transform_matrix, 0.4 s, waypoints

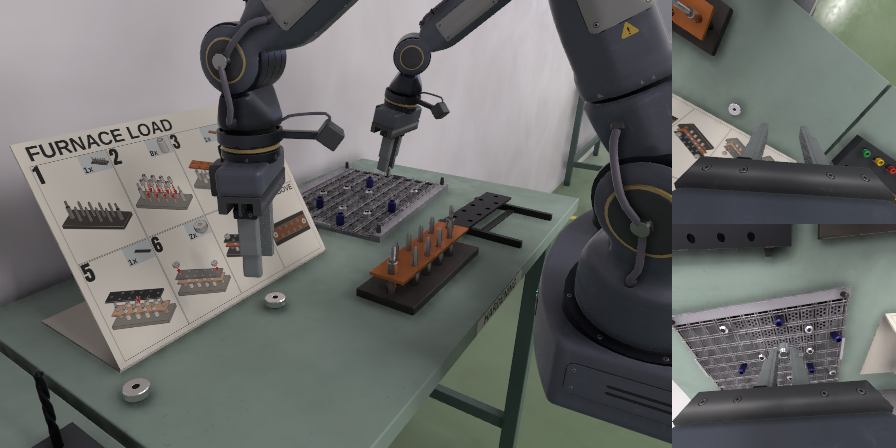R 542 -227 114, 22 -2 -98, 9 100 0, 16. L 459 291 146, 0 0 -100, -40 92 0, 44. Base. Camera 100 716 418, 47 -79 -39, -86 -51 -1
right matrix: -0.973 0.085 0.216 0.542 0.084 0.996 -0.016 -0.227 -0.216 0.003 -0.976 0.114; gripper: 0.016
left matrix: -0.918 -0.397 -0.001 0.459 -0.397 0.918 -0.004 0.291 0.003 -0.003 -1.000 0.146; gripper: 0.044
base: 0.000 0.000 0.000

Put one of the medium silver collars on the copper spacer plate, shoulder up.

right matrix: -0.974 0.085 0.210 0.423 0.083 0.996 -0.015 -0.136 -0.210 0.003 -0.978 0.126; gripper: 0.000
left matrix: -0.918 -0.397 0.000 0.459 -0.397 0.918 -0.005 0.291 0.002 -0.004 -1.000 0.146
